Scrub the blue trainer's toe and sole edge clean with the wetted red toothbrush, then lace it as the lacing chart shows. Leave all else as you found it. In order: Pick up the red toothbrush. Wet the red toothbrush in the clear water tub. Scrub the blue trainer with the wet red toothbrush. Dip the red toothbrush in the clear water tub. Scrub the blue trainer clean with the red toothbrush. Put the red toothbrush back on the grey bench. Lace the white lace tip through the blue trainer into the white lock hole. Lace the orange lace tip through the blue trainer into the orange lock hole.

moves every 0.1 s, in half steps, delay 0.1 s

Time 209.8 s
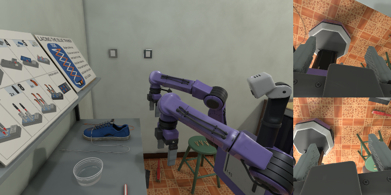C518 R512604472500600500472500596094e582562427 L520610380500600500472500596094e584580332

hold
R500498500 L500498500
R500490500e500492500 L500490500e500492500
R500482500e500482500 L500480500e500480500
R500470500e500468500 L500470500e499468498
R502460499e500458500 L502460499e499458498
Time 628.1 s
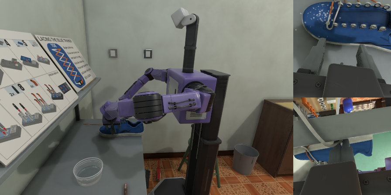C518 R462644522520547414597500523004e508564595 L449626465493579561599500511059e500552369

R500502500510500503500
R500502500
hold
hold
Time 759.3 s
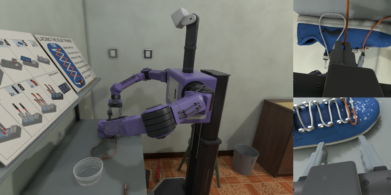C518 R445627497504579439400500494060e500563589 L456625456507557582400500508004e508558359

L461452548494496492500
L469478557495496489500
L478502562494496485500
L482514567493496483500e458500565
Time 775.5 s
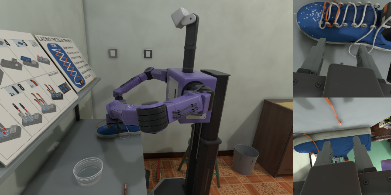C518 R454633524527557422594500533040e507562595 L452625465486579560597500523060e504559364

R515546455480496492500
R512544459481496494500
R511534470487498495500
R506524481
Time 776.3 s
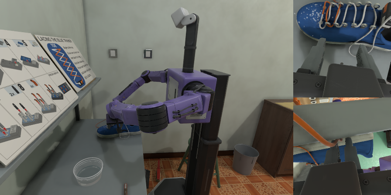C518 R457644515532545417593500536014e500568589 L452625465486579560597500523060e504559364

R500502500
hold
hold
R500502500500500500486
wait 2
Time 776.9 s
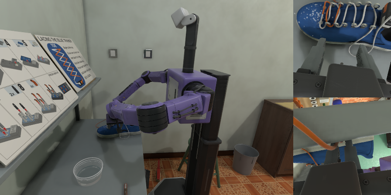C518 R457644515532545417593500536014e501570589 L452624465486579560597500523060e504559364

hold
hold
hold
R498502501503500500500
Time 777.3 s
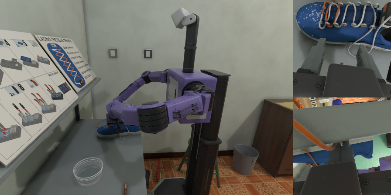C518 R457644515532545417593500536004e501570589 L452624465486579560597500523060e504559364

R499502498511500505500
R499502498517500507500
R499502498515500507500
hold
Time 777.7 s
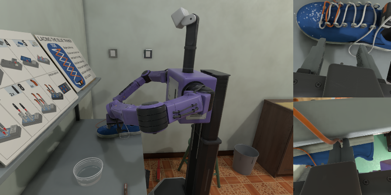C518 R457644515531551420593500536004e501568590 L452625465486579560597500523060e504559364

hold
hold
R499474498503500500500
R494444492504500502500
R481412474507500503500
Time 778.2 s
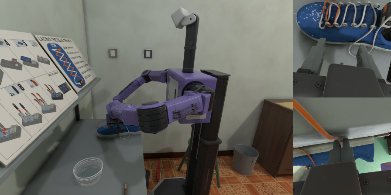C518 R457644515531553421593500536004e502567590 L452625465486579560597500523060e504559364

R467398455507500503500
R454392439508502501500
R451394432508502501500e467466475
R458412427509502499500e465468468
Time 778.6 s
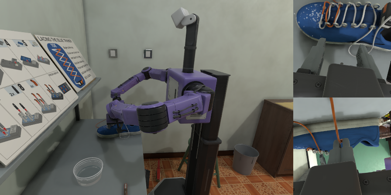C518 R452628509530557423593500536004e501560590 L452624465486579560597500523060e504559364

R468436425511504495500
R483466421512504489500
R493490419512504486500
R502508417513506483500
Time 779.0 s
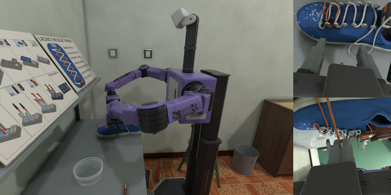C518 R446616496530561426594495534004e494555584 L452625465486579560597500523060e504559364

R506516422513506483500
R505512445509504489500
R503506470
hold
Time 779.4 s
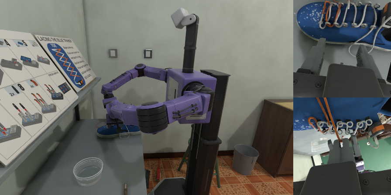C518 R447617483534563430594484531004e486553574 L452625465486579560597500523060e504559364

hold
hold
hold
hold
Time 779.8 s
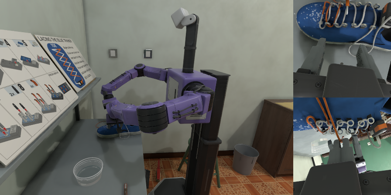C518 R447617482534563430594483531004e486553574 L452625465486579560597500523060e504559364

R500508497e501508502 L500500500500500500460
R502516496e496516498 L500500500500500500460
R503524493 L500500500500500500473e500502500
R503524493 Le502506499
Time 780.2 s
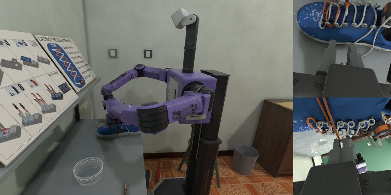C518 R447619482534563430594483531004e486554573 L452625465486579560597500523020e504559364

R503522493
R503512493 L501498502497500500500
R504508492 L502502506487496495500
R505506489 L501508512474492491500
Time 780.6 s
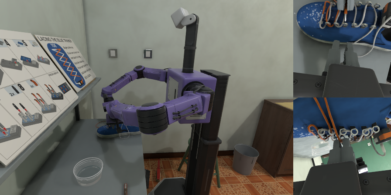C518 R447622481534563430594483531004e485556573 L452625465486579560597500523012e504560364

R505504487 L499510516466490490500
R505504487 L499510516461488491500
R505504487 L500510514467490492500
R507502485 L499508513473492493500
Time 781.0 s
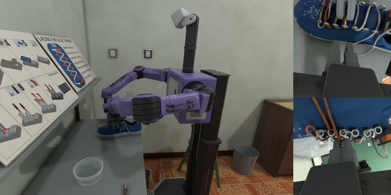C518 R448623479534563430594483531004e484556572 L452626467488588545596499528012e498553372

R505502487 L499508513482494496500
R505502489 L497506512
R504502492 L496506515
R503502493 L495506513
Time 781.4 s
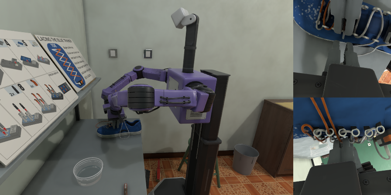C518 R449624476534563430594483531004e484556571 L452628469489594533595500532012e494548380

hold
hold
hold
L500500500500500500488
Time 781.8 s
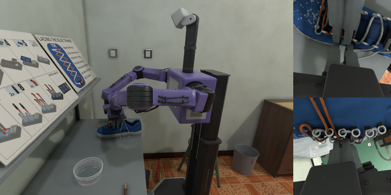C518 R449624475534563430594483531004e484556570 L451628471489594533595500532012e493549382

hold
hold
hold
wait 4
R500500500500498500510
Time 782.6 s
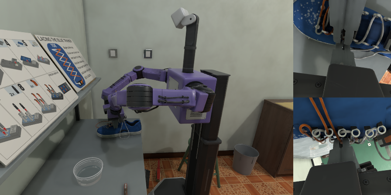C518 R449624475534563430594483531004e484556570 L451628471489594532595500532002e493549382

R500500500500498500508
hold
hold
L502500496
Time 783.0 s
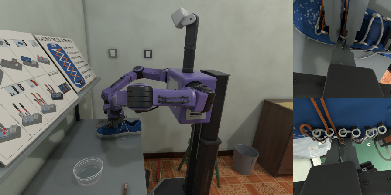C518 R449624475535563431593483531012e483557570 L451628471489594533595500532002e493549382

L505502489e503508490
L508504480
L509506471
L512508465
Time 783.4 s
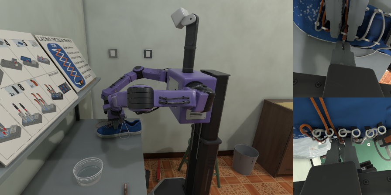C518 R449624476535563431593483532012e483557570 L452629469489594533595500532002e494549381

L514510458
L518512450
L519514444e526508454
L518500443497500500500e529500455
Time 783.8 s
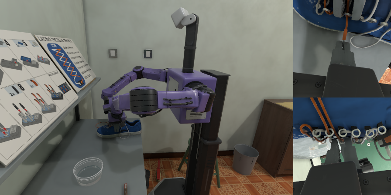C518 R449624476535563431593483532012e483557570 L455631462489594533595500532002e497549375

L516476444493500500500e531486458
L507438451485498503500
L496400461476496507500
L487372472468494511500e514408517
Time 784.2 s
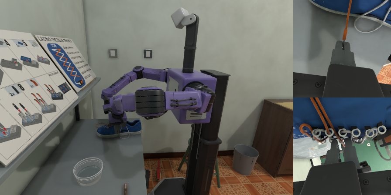C518 R449624475535563431593483532013e483557570 L457625452487595528594503533002e502547368

L486358481468494513500
R498488501 L485352486471494518500
R495466506 L489348491476494522500e532408524
R498446511 L492346496480494527500e538414519
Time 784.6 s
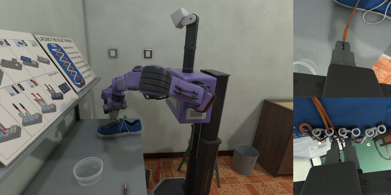C518 R449623476535563431593483532012e483556570 L454602449478597511592517534002e505532370

R508436514500502500500 L495346496484494529500e543422519
R510434520498506504500 L496346498485496530500e546424519
R500436527495510511500 L496346498485496530500e548430522
R497438537491518519500 L496346501485496530500e547434525
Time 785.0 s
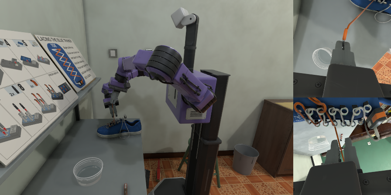C518 R450613478533563430594484530012e486552574 L453576448462592501587536534002e512518373

R503440545489524525500 L494346499485494530500e547438528
R512450541489522523540 L496346501485494530500e545442529
R511470526493514515540 L497344500485494530500e547448531
R507488510497506507540 L499344498488494531500e545452532
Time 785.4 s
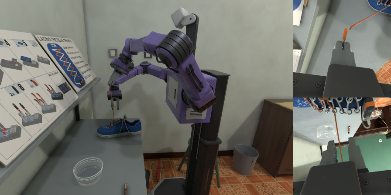C518 R450603485515562423598498518040e497548586 L452550448446584492578553533002e520507378

R501498502498502501540 L495346496488494531500e543456533
R499500498500500500530 L494348495488494531500e538460536
L496346498485496530500e535464539
L500356500485496528500e530470538
